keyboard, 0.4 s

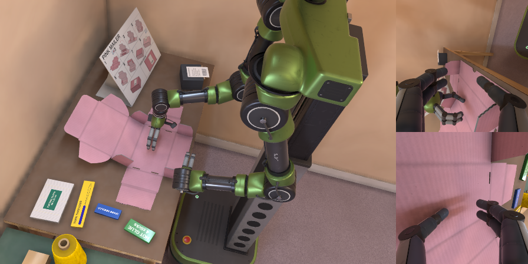R -12 1336 937, -12 83 -54, -18 -56 -81, 51, tips 0 -33 145, 12 34 147, -12 34 147. L 146 1286 820, 20 41 89, -7 91 -40, 53, tips 0 36 145, 12 -35 146, -12 -35 146. Base. Camera 1372, 11 79 61, 99 -14 0

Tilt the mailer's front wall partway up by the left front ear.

R> z30 L> a19 r2 w4 i3 q2 l3
